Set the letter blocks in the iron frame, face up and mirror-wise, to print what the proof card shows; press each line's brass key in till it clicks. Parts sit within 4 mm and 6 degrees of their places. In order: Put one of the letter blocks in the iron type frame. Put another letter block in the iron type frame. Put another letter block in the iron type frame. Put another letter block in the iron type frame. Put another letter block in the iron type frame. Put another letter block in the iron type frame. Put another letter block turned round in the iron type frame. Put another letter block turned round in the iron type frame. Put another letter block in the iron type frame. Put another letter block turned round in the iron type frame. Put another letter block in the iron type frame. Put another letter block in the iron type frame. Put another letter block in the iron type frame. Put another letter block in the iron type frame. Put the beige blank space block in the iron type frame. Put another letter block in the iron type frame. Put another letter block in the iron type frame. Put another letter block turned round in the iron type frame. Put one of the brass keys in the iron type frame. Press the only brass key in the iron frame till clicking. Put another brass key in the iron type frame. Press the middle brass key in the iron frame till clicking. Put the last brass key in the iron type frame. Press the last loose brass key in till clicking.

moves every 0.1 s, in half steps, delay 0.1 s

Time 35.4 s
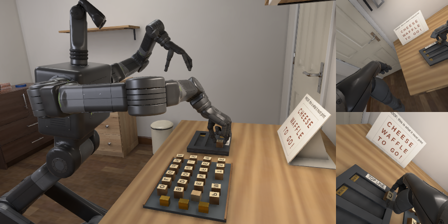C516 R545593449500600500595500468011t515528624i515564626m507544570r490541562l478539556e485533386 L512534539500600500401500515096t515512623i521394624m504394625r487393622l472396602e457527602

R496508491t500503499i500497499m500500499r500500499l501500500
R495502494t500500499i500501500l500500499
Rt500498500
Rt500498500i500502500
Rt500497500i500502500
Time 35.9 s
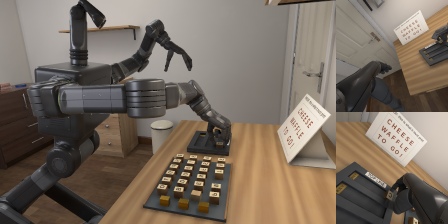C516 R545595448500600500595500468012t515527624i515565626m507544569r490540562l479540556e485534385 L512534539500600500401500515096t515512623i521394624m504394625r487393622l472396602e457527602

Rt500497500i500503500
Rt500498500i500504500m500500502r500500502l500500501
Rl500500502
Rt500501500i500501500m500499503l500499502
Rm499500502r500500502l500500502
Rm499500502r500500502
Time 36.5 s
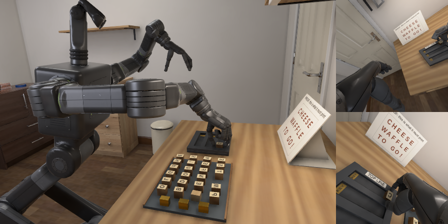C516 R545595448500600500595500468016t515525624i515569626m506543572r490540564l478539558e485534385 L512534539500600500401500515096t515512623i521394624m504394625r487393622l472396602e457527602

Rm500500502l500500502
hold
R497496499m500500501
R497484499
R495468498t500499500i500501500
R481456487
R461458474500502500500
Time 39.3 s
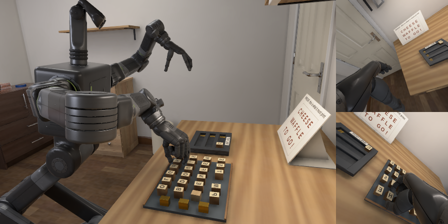C516 R503596421500600500593500464018t515524624i515570626m506543574r490540565l478539560e461535354 L512534539500600500401500515096t515512623i521394624m504394625r487393622l472396602e457527602

Rt500503500i500496499
Rt500505500i500494499
Ri500494500
Rt500504500
Rt501509498i501492498m500500499l501500499
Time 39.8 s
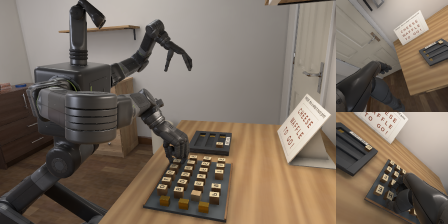C516 R503596421500600500593500464011t515528624i515565626m506543574r490540565l478539560e461535354 L512534539500600500401500515096t515512623i521394624m504394625r487393622l472396602e457527602

Rt502521493i503480492m500500497r500500497l501500497
R499496498t503524491i504476490
R499484498t502520493i503481493m500500497
R500470500t502520493i503481493m500500497r500500497l501500497e499478503
R507452506m500500497
R518444514t502518494i502482494m500500497r500500497
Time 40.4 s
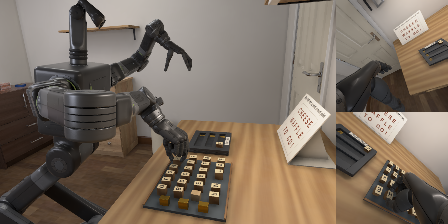C516 R504593421500600500593500464008t515530624i517563625m506544570r491540562l479539556e461531354 L512534539500600500401500515096t515512623i521394624m504394625r487393622l472396602e457527602

R542454533t501517495i501483495m500500497r499500497l500500498
R566474551500498500500t501516495i501484495m500500497l500500498
R583488565t502515496i502485495m500500497r500501498l500500498
R589496569502496499500t501513497i502487496m500500497r500501498l500501498
R589498569t501511497i502489496m500501498
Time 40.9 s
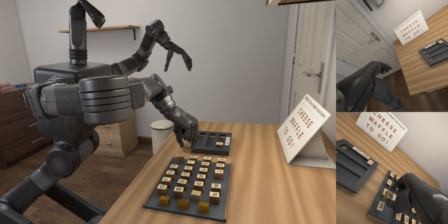C516 R515586429500600499594500465008t515530624i515564625m506544565r490540558l479539553e469528362 L512534539500600500401500515096t515512623i521394624m504394625r487393622l472396602e457527602

R589498567t501510497i501490497m500501498r499501499
R589496569499498498500t501509498i501491498m500501499l500501499
R586498566499498498500t501510497i501490497r500502499
R579502560t501511497i502489497
R568506550501498497500l500501500
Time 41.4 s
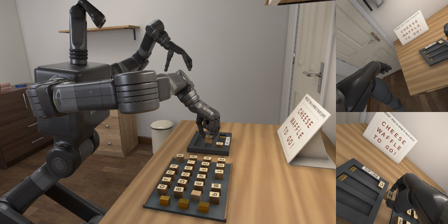C516 R536585445499600499594500467010t515530624i515564625m506545563r490542556l478541551e482529380 L512534539500600500401500515096t515512623i521394624m504394625r487393622l472396602e457527602

R547510535t501510497i502490497
R529512520501498497500
R512510507
Rt501511497i501489497
Rt501513496i501488496
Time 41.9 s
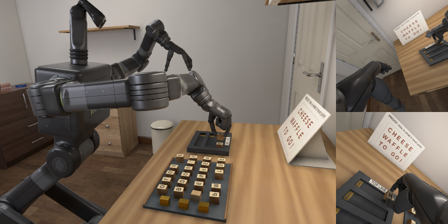C516 R547588454500600500595500468010t515530624i516564625m506545563r490543556l478542551e486531391 L512534539500600500401500515096t515512623i521394624m504394625r487393622l472396602e457527602

Rt501514496i502487496
hold
R496506497
R496520497
R496530497
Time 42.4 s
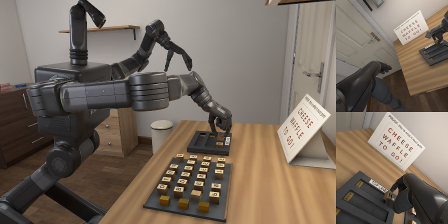C516 R547589454500600500595500468009t515530624i516564625m506545563r490543556l478542551e486532391 L512534539500600500401500515096t515512623i521394624m504394625r487393622l472396602e457527602

R497530499
R496522497
R497514493
R496506491t501507498i501493498
Rt501500500i500499500
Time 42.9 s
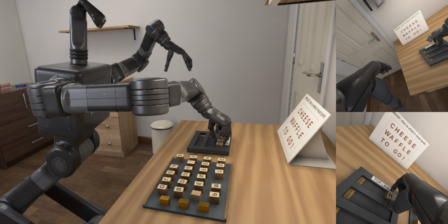C516 R546595453500600500595500468009t515530624i516564625m506545563r490543556l478542551e487535390 L512534539500600500401500515096t515512623i521394624m504394625r487393622l472396602e457527602

R496500497t500499500i500501500
Rt499498500i500502500
Rt499498500i500502500
Ri500502500
Rm500500501
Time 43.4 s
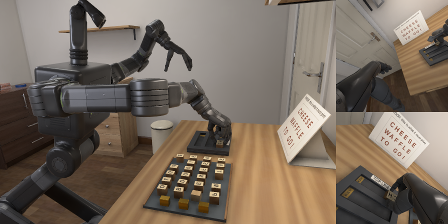C516 R546595453500600500595500468014t515527624i516567625m506545563r490543556l478542551e486535390 L512534539500600500401500515096t515512623i521394624m504394625r487393622l472396602e457527602

Rt500498500m500499505r500498503l500500503
Ri499501500m500500506r500498506l501498505
Rm500500506r500499504l501497505
Rm500500503r500500502l501498504
Rm500500502r500500502l500500503
Rm500500502l500500502
R497494499m500500502r500500502l500500502
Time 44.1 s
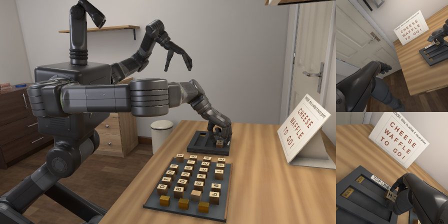C516 R546595453500600500595500468016t515525624i515568625m507544570r490541562l479540558e486535390 L512534539500600500401500515096t515512623i521394624m504394625r487393622l472396602e457527602

R497484499m500500502r500500502
R498470496t500499500i500501500m500500502r500500502
R495458480m500500502r500500502
R490456460
R485468430m500500502r500499501
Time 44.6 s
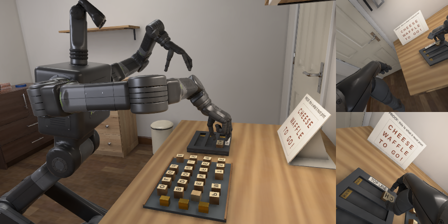C516 R546589450501600500595499468017t515524624i515570625m507544573r490541565l478539559e485531387 L512534539500600500401500515096t515512623i521394624m504394625r487393622l472396602e457527602

R483482406
R480494390
R479498388
R479504399
R484508415
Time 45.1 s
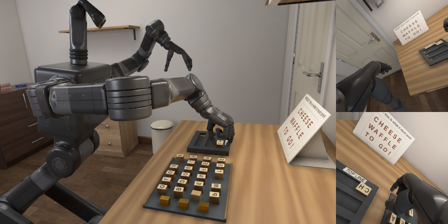C516 R541587427501600500595499468017t515524624i515570625m507544574r490540566l478539559e474531368 L512534539500600500401500515096t515512623i521394624m504394625r487393622l472396602e457527602

R488514442
R492518464
R494514483
hold
hold
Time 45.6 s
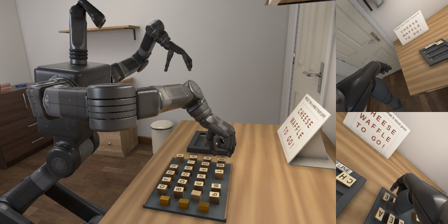C516 R540591418500600500595500468017t515524624i515570625m507544574r490540566l478539559e470532362 L512534539500600500401500515096t515512623i521394624m504394625r487393622l472396602e457527602

hold
R498512501
R498524501
R498530501
R499522498
hold
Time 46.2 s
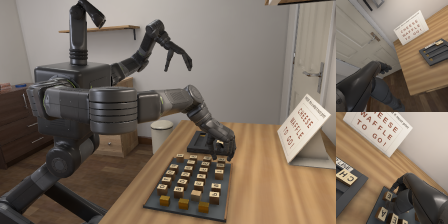C516 R540595419500600500595500468017t515524624i515570625m507544574r490540566l478539559e470535362 L512534539500600500401500515096t515512623i521394624m504394625r487393622l472396602e457527602

hold
hold
Rt500502500i500497500
Rt500504500i500495500
Ri500495500
Rt500503500i500496500
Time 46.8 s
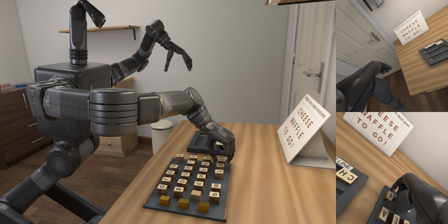C516 R540596419500600500595500468013t515527624i515566625m507544574r490540566l478539559e470535362 L512534539500600500401500515096t515512623i521394624m504394625r487393622l472396602e457527602

Ri500497499
Rt501512497i502487496m500500498r500501498l501500499
R497496499t502521493i503479492m500500497r500500497l501500497
R497486499t503523492i504478492m500500497
R498472501m500500497r500500497
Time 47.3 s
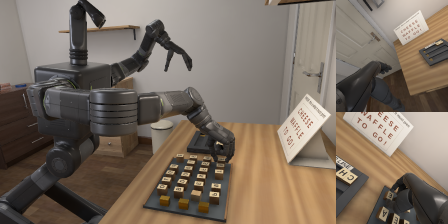C516 R540595419500600500595500468009t515530624i515563625m507544572r490540563l479539557e470535362 L512534539500600500401500515096t515512623i521394624m504394625r487393622l472396602e457527602

R501454506t502521493m500500497r500500497l500500498
R502446519t502520494i502480493m500500497l500500498
R509454547t502518494i502481493m500500497r500500497l500501498e529472537
R514470577t502517495i502483494m500500497l500501498e543476559
R519486597t502514496i502486496m500500497r500501497l500501498
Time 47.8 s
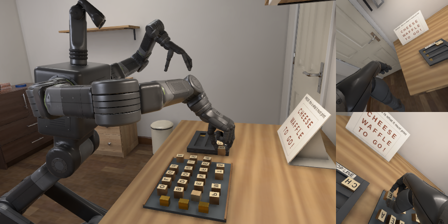C516 R542586426500600500595500468009t515530624i516563625m507544567r491540559l479540554e474529368 L512534539500600500401500515096t515512623i521394624m504394625r487393622l472396602e457527602

R520494603t502512497i502487496m500500497l500501498
R519500606t501511497i501489497m500500497l500501498
R520500603t501510497i501490497r499501499
R516500592500500500500t501509497m500501498l500501499
R513504576t501509498i501491497r499501499
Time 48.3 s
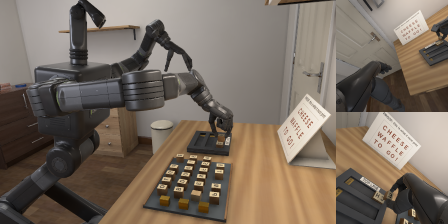C516 R547586450500600500595500468010t515529624i515563625m507544563r490541557l478542551e485529388 L512534539500600500401500515096t515512623i521394624m504394625r487393622l472396602e457527602

R507510554t501510497i501490497r500501499
R504512533t501513496i502487496r500502499
Rt502515496i503486496
R499502503t502516495i503485495
hold
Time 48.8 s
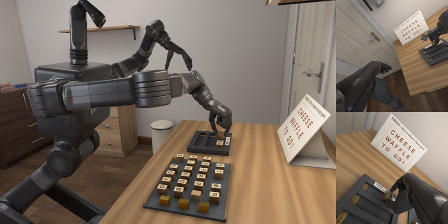C516 R548588458500600500595500468010t515529624i516563625m507545563r490543556l478542551e488531396 L512534539500600500401500515096t515512623i521394624m504394625r487393622l472396602e457527602

Rt502516496
hold
R499506498
R499518498
R499528498t502514496i501486496
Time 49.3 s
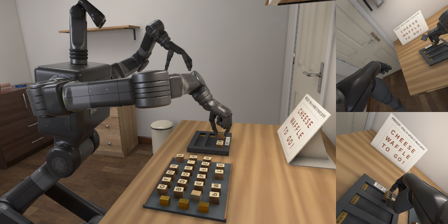C516 R548589458500600500595500468009t515530624i516563625m507545563r490543556l478542551e488531395 L512534539500600500401500515096t515512623i521394624m504394625r487393622l472396602e457527602

R497528499t502512496i501487496
R496522497t502512497i501488497
R495516494t501510497i501489497
R496508491t500505499i501494499
Rt499500500i501500500
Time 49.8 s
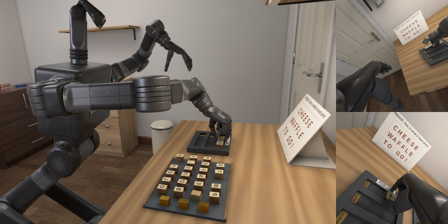C516 R548595458500600500595500468010t516529624i515563625m507545563r490543556l478542551e488534395 L512534539500600500401500515096t515512623i521394624m504394625r487393622l472396602e457527602

R496498497t500499500i500501500
Rt500499500i500502500
Rt500498500i500502500
Rt500498500i500502500
Rt500498500
Ri500502500m500499504r500498504l501498502
Rm500499506r500499503l500499503
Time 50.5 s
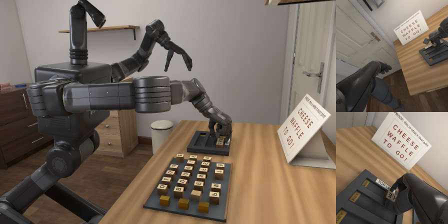C516 R548595457500600500595500468015t515526624i515567626m507545563r490543556l478542551e488534395 L512534539500600500401500515096t515512623i521394624m504394625r487393622l472396602e457527602

Rr500498507l501498506
Rm499500506r500500504l500499504
Rm499500506r500500504
Rr500500502l500500502
Rr500500502
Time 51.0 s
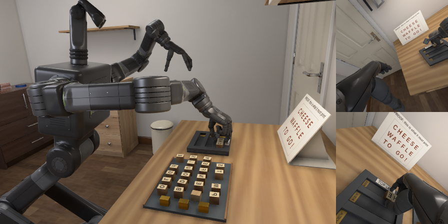C516 R548595457500600500595500468016t515525624i516569626m506544571r490541563l478540557e488534395 L512534539500600500401500515096t515512623i521394624m504394625r487393622l472396602e457527602

Rm500500501r500500502
R497494499r500500502l500500501
R497482499r500499501
R494468496t499498500i499501499r500499501
R480460485l501499501
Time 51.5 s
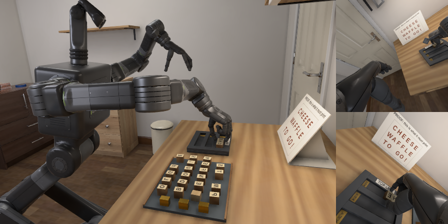C516 R548592457500600500595500468016t515525624i516569626m506543574r490541566l478540559e488533395 L512534539500600500401500515096t515512623i521394624m504394625r487393622l472396602e457527602

R460460472500498500500t500499500
R435470455500496500500i500501500
R415484440500496500500
R400494432500496500500
R396498427501496502500
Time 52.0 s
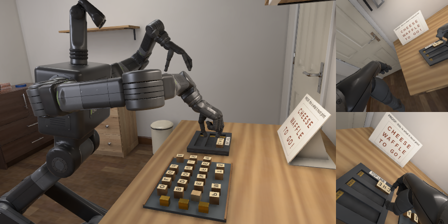C516 R535587449501600500595499470018t515524624i515570625m506544574r490540566l479539560e484529384 L512534539500600500401500515096t515512623i521394624m504394625r487393622l472396602e457527602

R395500430501496502500
R397502431501496502500
R407504438501496502500
R422508446499496503500
R446516464498496501500
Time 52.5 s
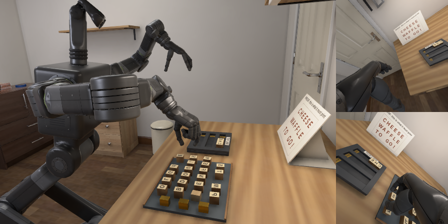C516 R511588433501600501597500474018t515524624i515570625m506544574r490540566l479539560e469529362 L512534539500600500401500515096t515512623i521394624m504394625r487393622l472396602e457527602

R466520478
R484514490
hold
R496500497501500502500
hold
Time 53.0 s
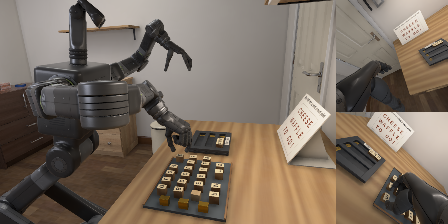C516 R507590430500600500597500475018t515524624i515570625m506544574r490540566l479539560e467530359 L512534539500600500401500515096t515512623i521394624m504394625r487393622l472396602e457527602

hold
R499512498500498500500
R497526499
R496530497
R497522499
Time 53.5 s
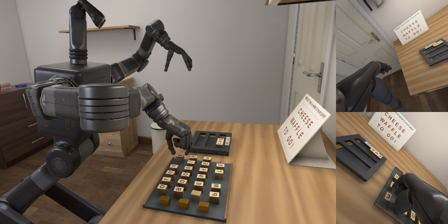C516 R506594430500600500597500476018t515524624i515570625m506544574r490540566l479539560e467533359 L512534539500600500401500515096t515512623i521394624m504394625r487393622l472396602e457527602

hold
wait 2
Rt500502500i500499500
Rt500504500i500497500
Rt500504500
Rt500504500i500497500
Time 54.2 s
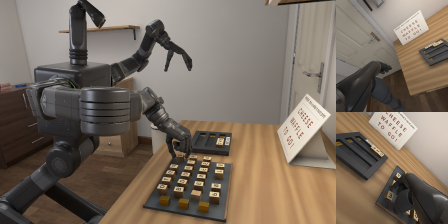C516 R506596430500600500597500476013t515527624i515568625m506544574r490540566l479539560e467533359 L512534539500600500401500515096t515512623i521394624m504394625r487393622l472396602e457527602

Ri500497500
Ri500497500
Rt500505499i500496499
Rt501519494i502483494m500500498r500500498l500501498
Rt503530488i504472488m500500497r500500497l501500497
R499486498m500500497
R500470500m500500497r500500497l501500497
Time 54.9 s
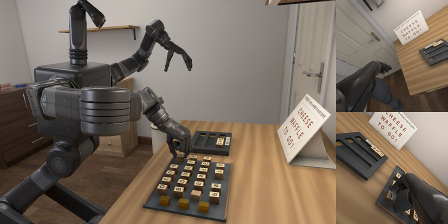C516 R506596430500600500597500476006t514532623i524564625m506544572r490540564l479539557e467533359 L512534539500600500401500515096t515512623i521394624m504394625r487393622l472396602e457527602

R506452504t509530486i494470485m500500497r500500497
R518444514500502500500t514530486i491469483m500500497l500500498
R542454533500504500500t518529486i494467482m500500497r500500497l500500498
R567472553500504500500t520528487i501471486m500500497l500500498
R583490565500504500500t517524490i502478491m500500497r500501497l500501498
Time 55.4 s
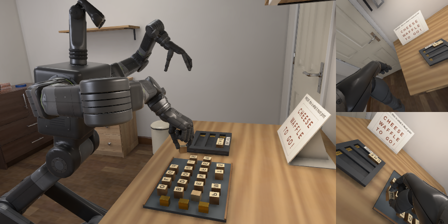C516 R511586434500600500597500474006t511532623i517563625m506544567r490540560l479539554e471528365 L512534539500600500401500515096t515512623i521394624m504394625r487393622l472396602e457527602

R589496569500504500500t509518494i500486495m500500497r500501497l500501498
R589498569t500512496i500490497
R589498569501504497500t495509497i499491497m500501498r499501498l500501499
R589498569501504497500t494508498i501492498l500501499
R588498569501504497500t495511497i502488497r499502499
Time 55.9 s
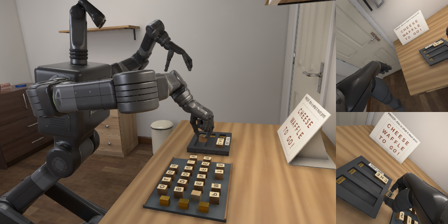C516 R533586450499600500596501471008t522532623i515565625m506544563r490541557l479541551e484529384 L512534539500600500401500515096t515512623i521394624m504394625r487393622l472396602e457527602

R579500560499504498500t498516495i503483495
R566504551501504497500t500518494i503482494l500501500
R547510533t501518494i503481494
R527514520501502497500i503482494
R513512509t500517494
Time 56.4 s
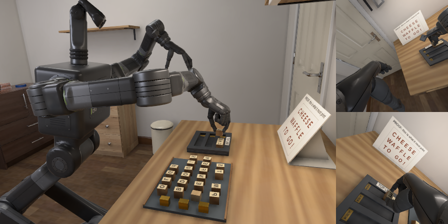C516 R549587462499600500595501469008t519532624i515565625m506545563r490543556l478542551e489531399 L512534539500600500401500515096t515512623i521394624m504394625r487393622l472396602e457527602

hold
Rt499516495i502483495
hold
hold
R496512497500496500500i503484495
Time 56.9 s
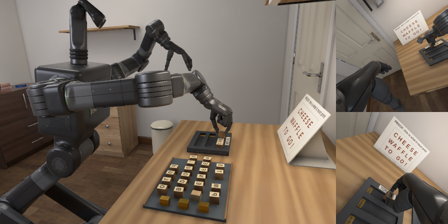C516 R550588463500600500595500468008t517532624i515565625m506545563r490543556l478542551e489532400 L512534539500600500401500515096t515512623i521394624m504394625r487393622l472396602e457527602

R496524497500492500500t500514496i503485495
R496532497500492500500t499513496i502486496
R496526497
R496518495
R497512493t501510497i502490497
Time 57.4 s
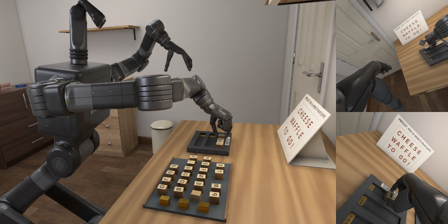C516 R550594463500600500596500472009t516531624i515565625m506545563r490543556l478542551e489535399 L512534539500600500401500515096t515512623i521394624m504394625r487393622l472396602e457527602

R497506493t500503499i501496499
Rt500499500i500501500
Rt500499500
Rt500498500i500502500
R498498496t500498500i500502500
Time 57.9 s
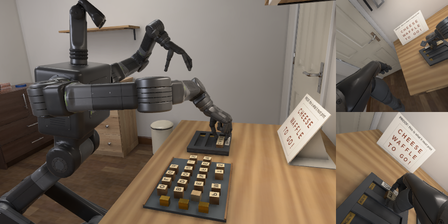C516 R549595462500600500596500472012t517529624i515567625m506545563r490543556l478542551e489535398 L512534539500600500401500515096t515512623i521394624m504394625r487393622l472396602e457527602

Ri500502500
hold
hold
hold
Rt499498500m500499503r500499502l500499501
R497490499m500499506r501497503l501498505
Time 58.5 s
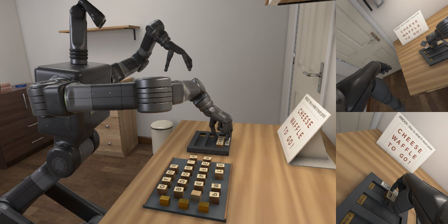C516 R549595462500600500596500472014t516527624i515568625m506545563r490543556l478542551e489535398 L512534539500600500401500515096t515512623i521394624m504394625r487393622l472396602e457527602

R497478499r500498506l500499504
R496464491t499498500i500501500m500500506r500499504l501498505
R493454477500498500500m500500505r500500503l501499504
R488458450m500500505r500500502
R480474423m500500502r500500502l500500502
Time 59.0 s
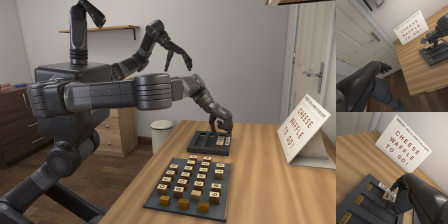C516 R549590460500600500596500472017t515525624i515570625m506543571r490540562l478539557e488532397 L512534539500600500401500515096t515512623i521394624m504394625r487393622l472396602e457527602

R476488401500498500500m500500502r500500502
R473496391r500500502l500500501
R473498391r500500502
R473498389500498500500
R473498391r500500501
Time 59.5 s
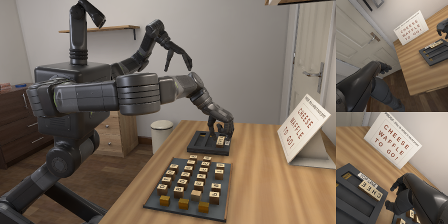C516 R544587439500600500597500474017t515524624i515570625m506543574r490540565l478539559e480530377 L512534539500600500401500515096t515512623i521394624m504394625r487393622l472396602e457527602

R473498389500498500500
R474502397501498502500
R477506409
R483512431500498500500
R488516455500498500500
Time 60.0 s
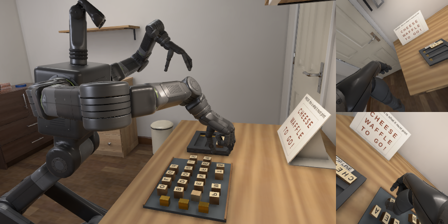C516 R538588414500600500597500476017t515524624i515570625m506543574r490540566l478539559e464532356 L512534539500600500401500515096t515512623i521394624m504394625r487393622l472396602e457527602

R492516477
hold
hold
hold
hold
hold
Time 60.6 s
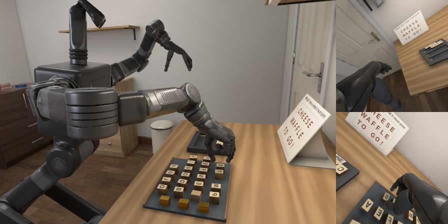C516 R537590409500600500597500476017t515524624i515570625m506543574r490540566l478539559e462533354 L512534539500600500401500515096t515512623i521394624m504394625r487393622l472396602e457527602

R500512500
R498524501
R498530501e506508504
R497522499
hold
R497502499
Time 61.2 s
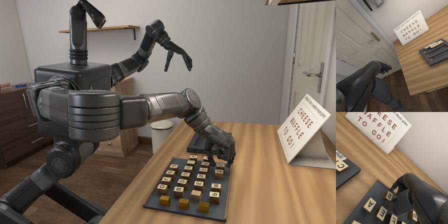C516 R537596410500600500597500476017t515524624i515570625m506543574r490540566l478539559e462534355 L512534539500600500401500515096t515512623i521394624m504394625r487393622l472396602e457527602

hold
Rt500502500i500498500
Rt500504500i500496500
Ri500496500
Rt500504500i500495500
Ri500497499
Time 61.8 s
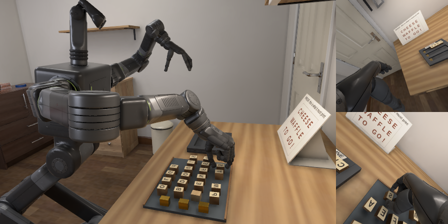C516 R537596410500600500597500476012t515528624i515566625m506543574r490540566l478539559e462534355 L512534539500600500401500515096t515512623i521394624m504394625r487393622l472396602e457527602

Rt501514497i502486496m500501498r500500498l500500498
R499496498t502524492i504476491m500500497r500500497
R499484498t502527490i504474490m500500497l501500497
R500468500t503525491i504476491m500500497r500500497
R501450513t502522492i503478492m500500497r500500497l501501498
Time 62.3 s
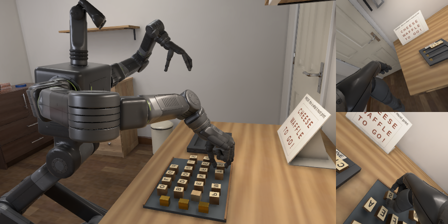C516 R537595410500600500597500476008t515531624i515563625m506543571r490540563l479539557e462533355 L512534539500600500401500515096t515512623i521394624m504394625r487393622l472396602e457527602

R505442529500502500500t502520493i503481493m500500497l501501498
R514454562500504500500t502517494i500483494m500500497r500500497l500500498
R522474594t502515495i502485495m500500497l500500498
R527492615498504501500t502513496i502487496m500500497r500501497l500500498
R528496622500504500500t502512497i502489497m500500497l500501498
